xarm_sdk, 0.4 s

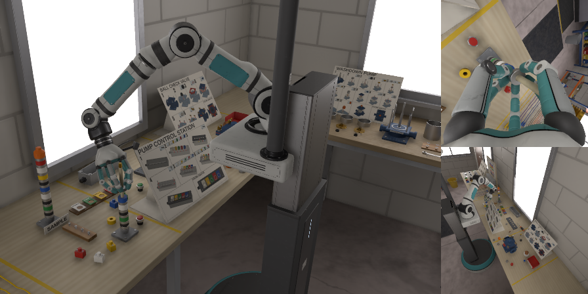R 394 406 973, -55 16 -82, 3 98 17, 27, tips 0 -19 146, 25 -5 148, 17 20 148, -10 17 146, -16 -6 145. Base. Camera -505 1332 1744, 44 -79 -43, -86 -51 4
arm.set_servo_cartesian([394.1, 405.5, 972.9, 168.2, -33.1, -175.4])
arm.set_gripper_position(148)
arm.move_thumb(0.0, -19.1, 145.6)
arm.move_index(24.6, -4.9, 147.9)
arm.move_middle(16.5, 19.9, 148.0)
arm.move_ring(-10.4, 17.4, 145.7)
arm.move_little(-15.8, -6.2, 144.8)
base.move(0.0, 0.0, 0.0)

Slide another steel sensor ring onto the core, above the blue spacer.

arm.set_servo_cartesian([397.0, 403.9, 958.7, 168.2, -32.9, -175.4])
arm.set_gripper_position(158)
arm.move_thumb(0.0, -20.2, 145.6)
arm.move_index(25.3, -4.4, 147.9)
arm.move_middle(17.3, 20.8, 147.4)
arm.move_ring(-11.5, 17.5, 145.7)
arm.move_little(-16.6, -7.3, 144.5)
base.move(0.2, -0.1, 0.0)
